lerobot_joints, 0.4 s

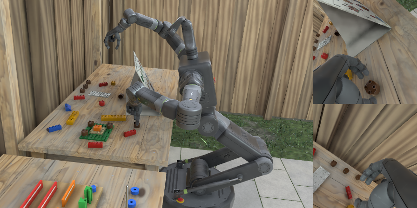R joints 145 46 -101 91 91 -81 45, 595 -232 288, 0 0 -100, 100 0 0, 38, tips 15 20 124, 24 73 125, 6 73 125, -10 40 66, -22 39 60. L joints -32 87 49 133 113 -64 -43, 344 265 38, -1 0 -100, -21 98 0, 48, tips 15 -15 124, 24 -77 125, 6 -78 125, -10 -40 66, -22 -39 60. Torso joints 116. Base. Camera 129 1681 724, 8 -92 -38, -99 -11 6
{"right_j1.pos": 145.0, "right_j2.pos": 45.7, "right_j3.pos": -100.6, "right_j4.pos": 90.8, "right_j5.pos": 91.3, "right_j6.pos": -80.6, "right_j7.pos": 44.9, "right_grip.pos": 39, "right_thumb_x.pos": 14.8, "right_thumb_y.pos": 20.5, "right_thumb_z.pos": 124.2, "right_index_x.pos": 23.7, "right_index_y.pos": 73.4, "right_index_z.pos": 125.3, "right_middle_x.pos": 6.3, "right_middle_y.pos": 73.3, "right_middle_z.pos": 125.2, "right_ring_x.pos": -9.5, "right_ring_y.pos": 39.8, "right_ring_z.pos": 65.7, "right_little_x.pos": -21.7, "right_little_y.pos": 38.8, "right_little_z.pos": 59.8, "left_j1.pos": -31.8, "left_j2.pos": 86.9, "left_j3.pos": 48.6, "left_j4.pos": 133.0, "left_j5.pos": 113.1, "left_j6.pos": -63.6, "left_j7.pos": -42.6, "left_grip.pos": 50, "left_thumb_x.pos": 15.4, "left_thumb_y.pos": -14.9, "left_thumb_z.pos": 124.3, "left_index_x.pos": 24.1, "left_index_y.pos": -77.3, "left_index_z.pos": 125.1, "left_middle_x.pos": 6.3, "left_middle_y.pos": -78.0, "left_middle_z.pos": 124.9, "left_ring_x.pos": -9.6, "left_ring_y.pos": -40.4, "left_ring_z.pos": 66.2, "left_little_x.pos": -21.6, "left_little_y.pos": -38.9, "left_little_z.pos": 59.6, "t1.pos": 116.2, "forward.pos": 0.0, "left.pos": 0.0, "turn_left.pos": 0.0}

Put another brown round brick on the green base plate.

{"right_j1.pos": 145.0, "right_j2.pos": 45.7, "right_j3.pos": -100.6, "right_j4.pos": 90.8, "right_j5.pos": 91.3, "right_j6.pos": -80.6, "right_j7.pos": 44.9, "right_grip.pos": 39, "right_thumb_x.pos": 14.9, "right_thumb_y.pos": 20.3, "right_thumb_z.pos": 124.1, "right_index_x.pos": 23.6, "right_index_y.pos": 73.6, "right_index_z.pos": 125.3, "right_middle_x.pos": 6.3, "right_middle_y.pos": 73.0, "right_middle_z.pos": 125.2, "right_ring_x.pos": -9.5, "right_ring_y.pos": 39.7, "right_ring_z.pos": 65.2, "right_little_x.pos": -21.5, "right_little_y.pos": 38.8, "right_little_z.pos": 59.8, "left_j1.pos": -33.2, "left_j2.pos": 86.4, "left_j3.pos": 46.4, "left_j4.pos": 133.2, "left_j5.pos": 111.1, "left_j6.pos": -61.1, "left_j7.pos": -44.2, "left_grip.pos": 37, "left_thumb_x.pos": 15.5, "left_thumb_y.pos": -21.5, "left_thumb_z.pos": 124.3, "left_index_x.pos": 24.1, "left_index_y.pos": -71.0, "left_index_z.pos": 125.1, "left_middle_x.pos": 6.3, "left_middle_y.pos": -71.3, "left_middle_z.pos": 124.8, "left_ring_x.pos": -9.6, "left_ring_y.pos": -40.4, "left_ring_z.pos": 66.3, "left_little_x.pos": -21.4, "left_little_y.pos": -38.9, "left_little_z.pos": 59.0, "t1.pos": 116.2, "forward.pos": -0.1, "left.pos": 0.1, "turn_left.pos": 0.0}
